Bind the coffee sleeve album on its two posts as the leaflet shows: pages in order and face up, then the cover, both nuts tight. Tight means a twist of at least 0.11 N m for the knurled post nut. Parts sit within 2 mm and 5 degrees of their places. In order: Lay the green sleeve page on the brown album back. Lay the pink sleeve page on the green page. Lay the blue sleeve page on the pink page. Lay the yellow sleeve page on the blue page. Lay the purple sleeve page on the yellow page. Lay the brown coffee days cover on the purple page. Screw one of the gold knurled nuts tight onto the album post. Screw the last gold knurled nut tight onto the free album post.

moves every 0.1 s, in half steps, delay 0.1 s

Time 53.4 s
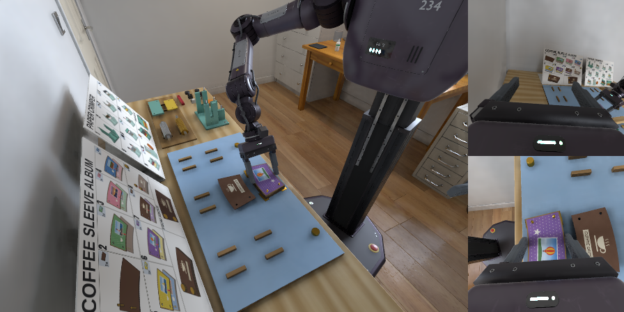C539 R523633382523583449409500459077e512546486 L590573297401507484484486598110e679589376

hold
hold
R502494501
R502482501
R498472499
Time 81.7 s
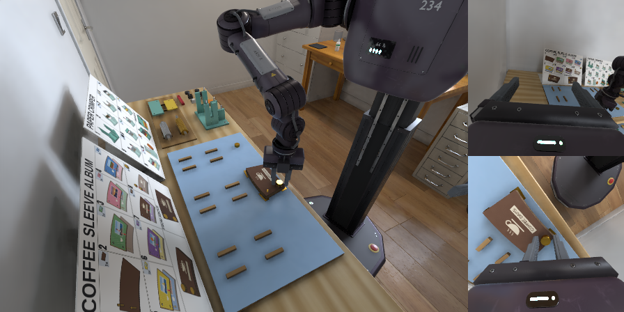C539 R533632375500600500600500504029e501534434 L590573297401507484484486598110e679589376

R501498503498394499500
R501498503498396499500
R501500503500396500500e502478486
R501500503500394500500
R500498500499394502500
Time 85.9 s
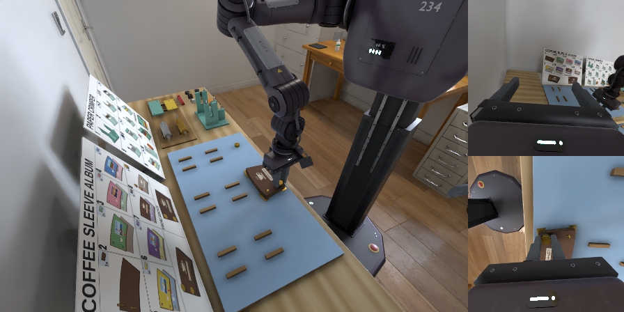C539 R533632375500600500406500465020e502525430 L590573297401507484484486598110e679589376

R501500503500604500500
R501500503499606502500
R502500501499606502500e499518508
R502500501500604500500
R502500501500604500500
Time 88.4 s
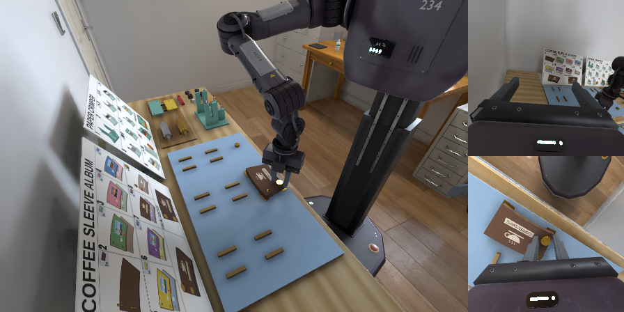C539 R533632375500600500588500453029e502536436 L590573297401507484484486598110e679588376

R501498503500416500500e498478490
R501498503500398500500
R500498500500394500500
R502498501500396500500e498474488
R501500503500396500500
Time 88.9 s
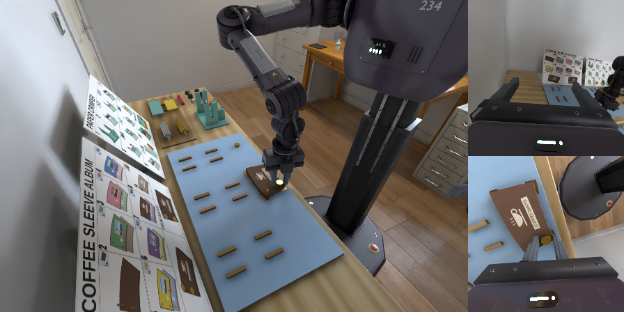C539 R533632375500600500594500534029e501530433 L590573297401507484484486598110e679589376

R501498503500394500500
R501498503498394499500
R499498502498396499500e504472486
R499498502500396500500
R501498503500394500500
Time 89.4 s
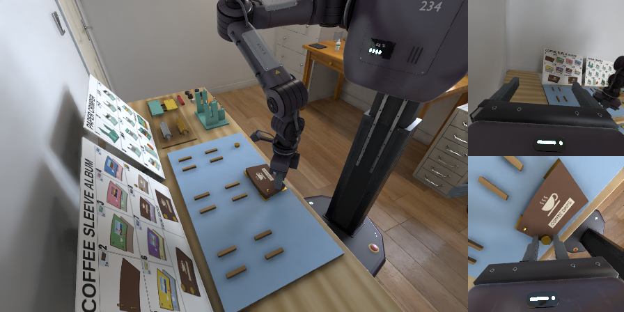C539 R533632375500600500522500598029e502523429 L590573297401507484484486598110e679588376

R501500503500394500500
R501500503500396500500e505470483
R502498501500396500500e505482489 Le499500497
R499498502498396499500
R501500503498394499500e498498504
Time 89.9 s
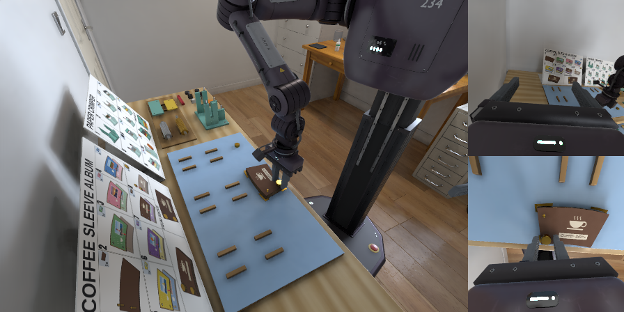C539 R533632375500600500429500571029e503518426 L590574297401507484484486598110e679588376

R501498503500394500500e501504498
R501500503500396500500e501506498
R499498502500396500500e501500498
R499498502500394500500e501502498
R501500503500394500500
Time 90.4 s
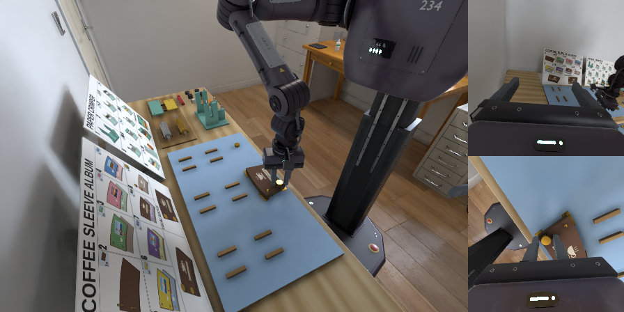C539 R533632375500600500403500478029e503518426 L590573297401507484484486598110e679589376

R501498503498396499500e499498502
R502498501498396499500e498502504
R501500503500394500500e499512502
R501500503500394500500
R499498502500402500500
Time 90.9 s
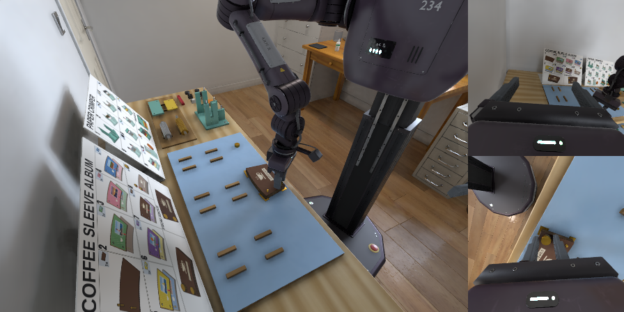C539 R533632375500600500467500406029e503518426 L590573297401507484484486598110e679589376

R499498502500440500500
R502498501500480500500
hold
R499498502500500500485
hold
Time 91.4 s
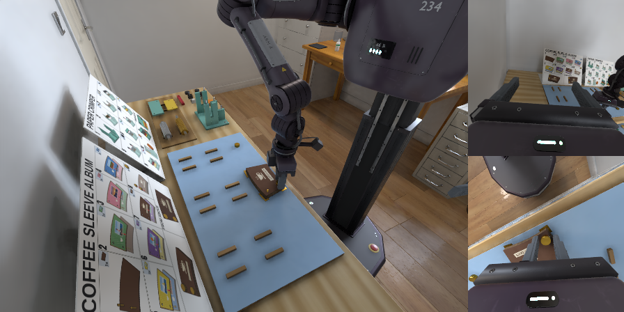C539 R533632375500600500504500400029e504516425 L590573297401507484484486598110e679589376

R501500503
R501500503
hold
hold
R501500503500500500493
R501500503500500500504
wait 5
R501500503500546500500
R501500503500590500500
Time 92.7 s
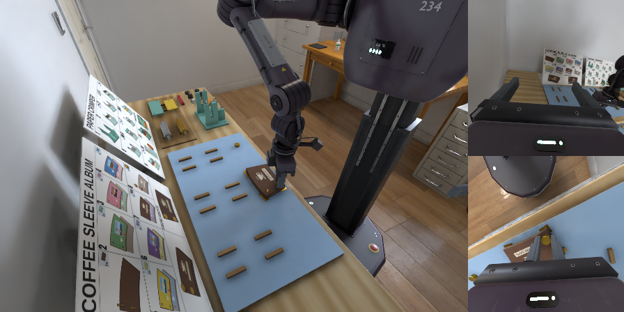C539 R533632375500600500499500400020e503517426 L590573297401507484484486598110e679589376

R501500503500604500500
R501500503500606500500
R501500503500604500500
R502500501500604500500
R502500501500606500500
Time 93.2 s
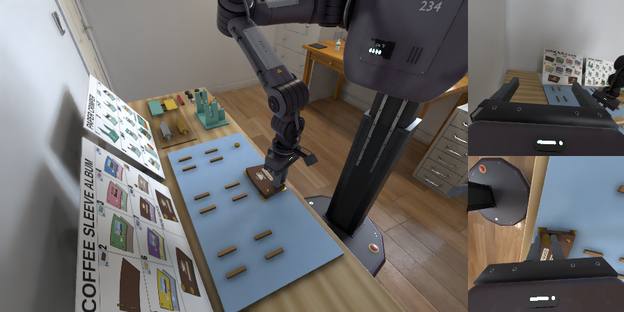C539 R533632375500600500416500446020e502525430 L590573297401507484484486598110e679589376

R502500501499606502500
R501500503499604502500e500522509
R501500503500604500500
R499500502500606500500
R502500501500606500500
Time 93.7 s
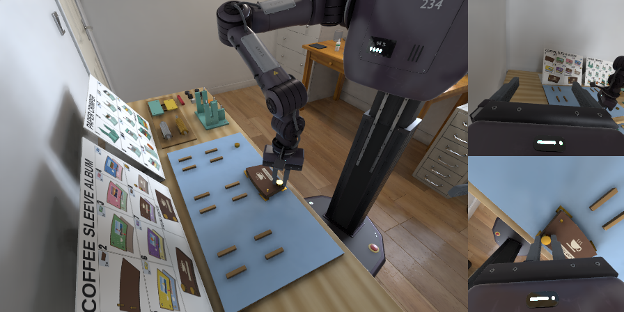C539 R533632375500600500410500543020e501532434 L590573297401507484484486598110e679588376

R502502501500604500500e501522507
R501502503500604500500
R501500503500606500500
R501502503502606501500e500498496
R501502503502604501500
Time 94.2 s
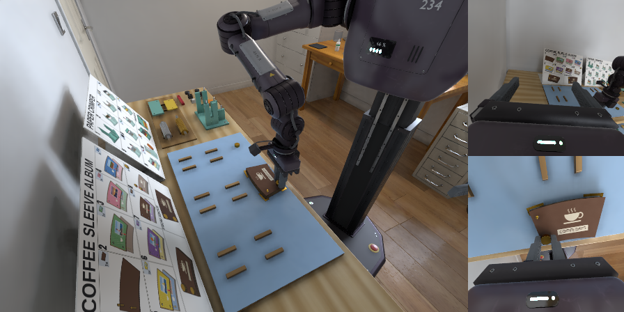C539 R533632375500600500488500599020e502536436 L590573297401507484484486598110e679588376

R501502503500604500500e501502498
R501502503500606500500e500494496
R501502503500606500500
R501502503500604500500e501502498
R501502503500604500500e502500496
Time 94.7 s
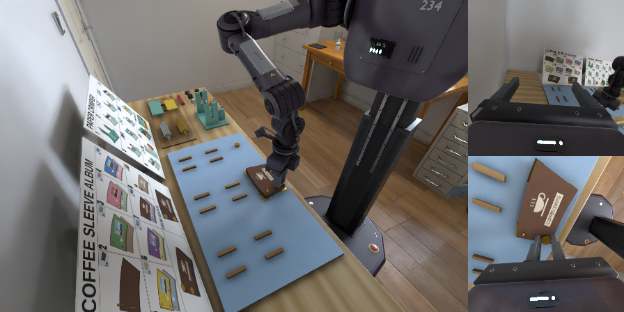C539 R533632375500600500578500563020e502536436 L590573297401507484484486598110e679589376

R501502503500604500500
R501502503500606500500e500496496
R501502503500606500500
R501502503500598500515
R501502503500560500509e502508501
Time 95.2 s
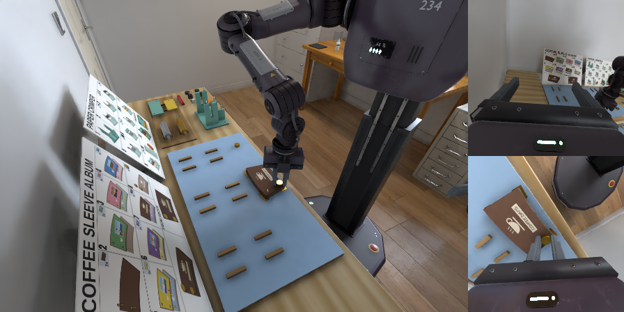C539 R533632375500600500595500469020e502538437 L590573297401507484484486598110e679589376

R501502503500520500500
hold
hold
hold
R502498501500492500500
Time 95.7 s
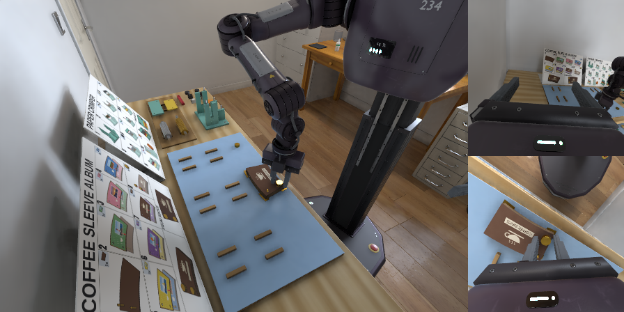C539 R533632375500600500588500453029e502538436 L590573297401507484484486598110e679589376

R502498501500456500500
R499498502500416500500
R499498502500398500500e498478490
R502498501500396500500
R501500503500394500500
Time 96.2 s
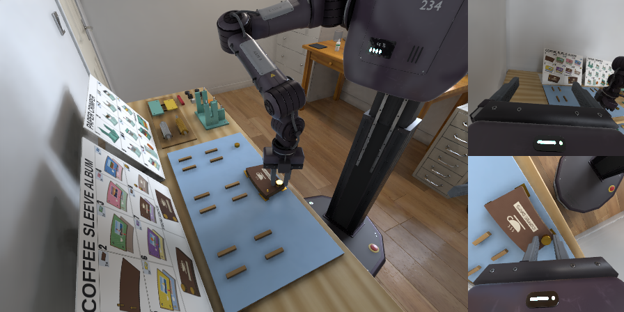C539 R533632375500600500599500514029e501534434 L590573297401507484484486598110e679589376

R501500503500394500500e500478489
R501498503500396500500
R502498501500396500500e498472488
R501498503500394500500
R501498503500394500500
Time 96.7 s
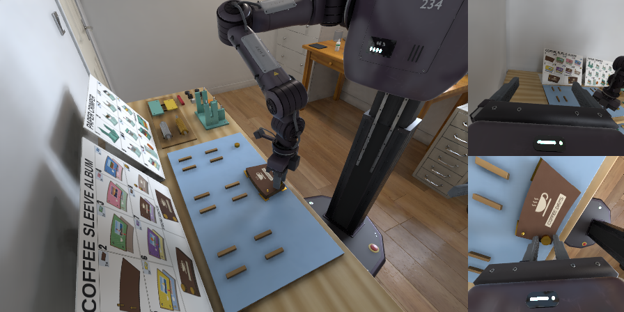C539 R533632375500600500541500591029e502527431 L590573297401507484484486598110e679589376

R500498500498396499500e505470485
R501500503500396500500
R499498502500394500500
R501498503500394500500
R501498503500394500500
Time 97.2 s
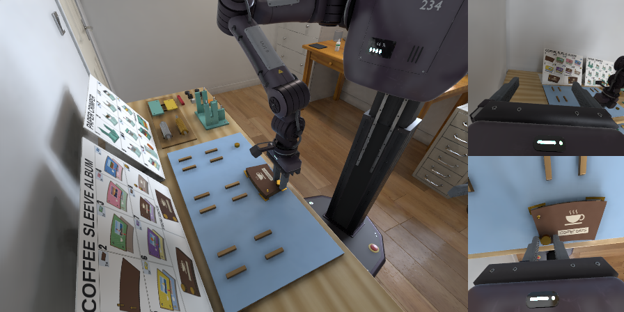C539 R533632375500600500444500583029e503520427 L590573297401507484484486598110e679588376

R501500503500396500500e503494493
R499498502500396500500
R501498503500394500500e500504500
R502498501498394499500
R501500503501396498500e500504500
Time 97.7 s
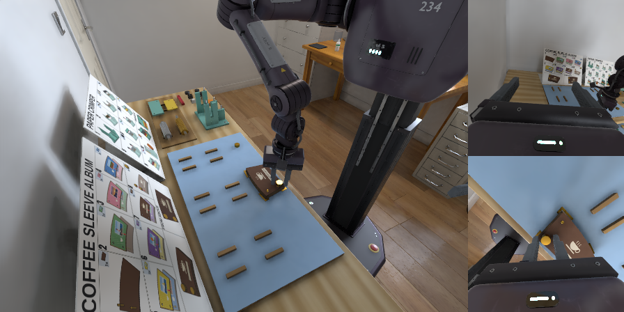C539 R533632375500600500400500497029e503518426 L590573297401507484484486598110e679589376

R499500502500396500500
R499498502500396500500e500504500
R501498503500394500500
R501500503498394499500e499502502
R499498502498394499500
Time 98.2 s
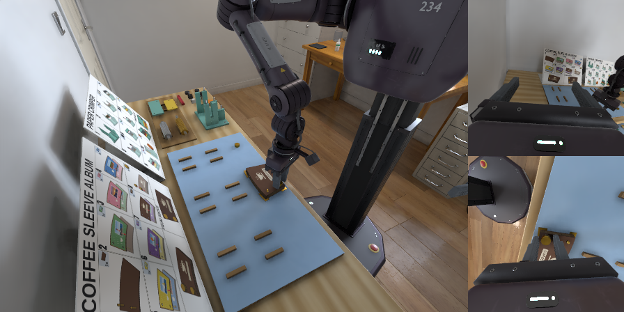C539 R533632375500600500449500414029e503518426 L590573297401507484484486598110e679589376

R499498502500402500500
R502498501500440500500
R502500501500480500500
hold
R500498504500500500471
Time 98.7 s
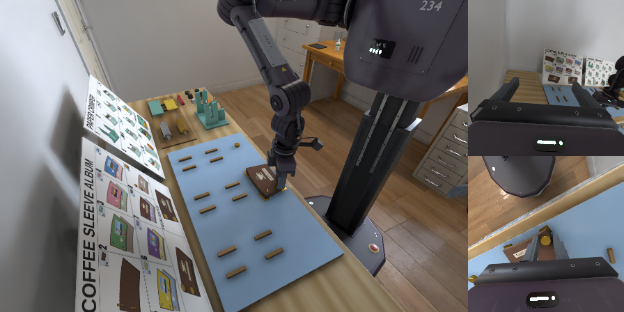C539 R533632375500600500504500400029e504515424 L590573297401507484484486598110e679589376

R500498504
hold
hold
hold
hold
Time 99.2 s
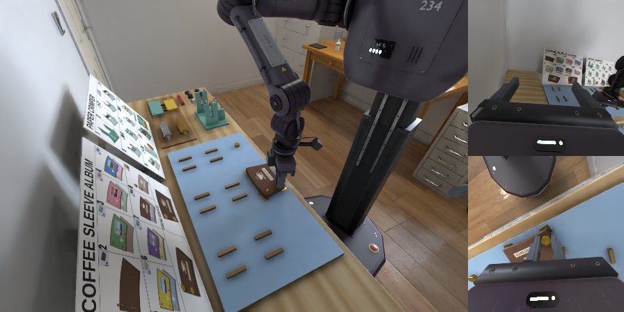C539 R533632375500600500504500400020e504515425 L590573297401507484484486598110e679589376

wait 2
R502500501500544500500
R502500501500586500500
R501500503500600500500
R501500503500602500500
R501500503500602500500
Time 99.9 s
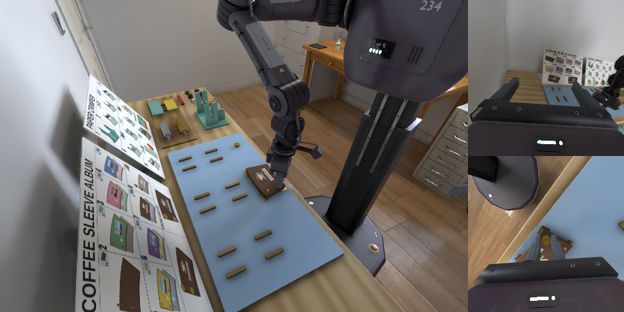C539 R533632375500600500445500416020e502521428 L590573297401507484484486598110e679589376

R501500503500602500500
R501500503500602500500
R501500503500600500500
R501502503500600500500e499518508
R502502501500602500500
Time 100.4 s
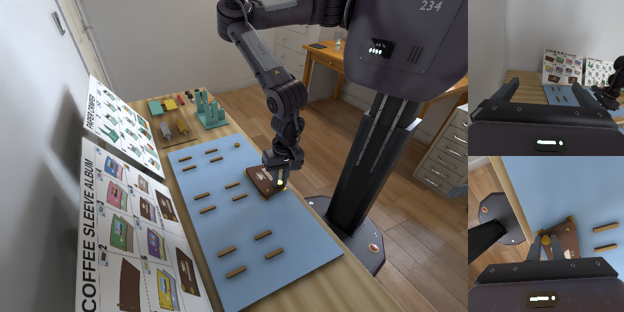C539 R533632375500600500401500488020e501527432 L590573297401507484484486598110e679589376

R502502501500602500500
R502502501500600500500
R501502503500600500500
R501502503500602500500
R501502503500602500500
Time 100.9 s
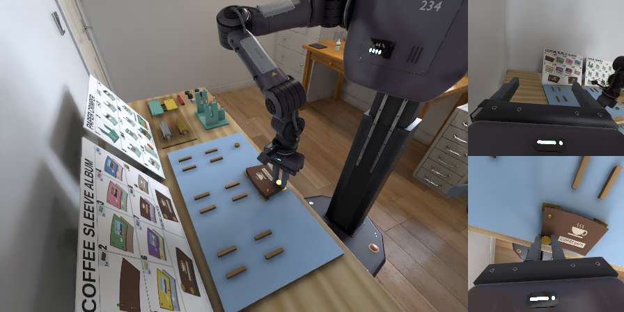C539 R533632375500600500442500581020e501535435 L590573297401507484484486598110e679589376

R501502503500600500500e503516503
R502502501500602500500e502502496
R502502501500594500500e500496496
R502502501500558500500
hold
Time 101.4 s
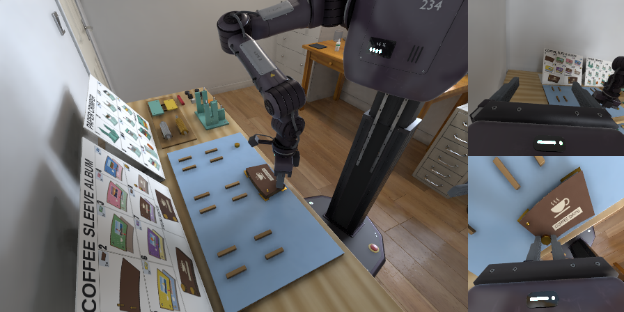C539 R533632375500600500527500596020e502536436 L590573297401507484484486598110e679589376

hold
R501502503500500500500
hold
R502502501500504500500
R502502501500530500500
R502502501500558500500e500504500
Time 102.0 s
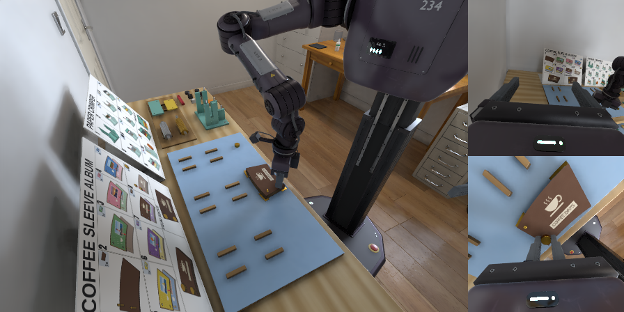C539 R533632375500600500536500593020e502537436 L590573297401507484484486598110e679589376

R502502501500572500500e500494496
R502502501500574500500
R502502501500574500500e499504502
R502502501500574500500e499498497
R502502501500574500500e499494497
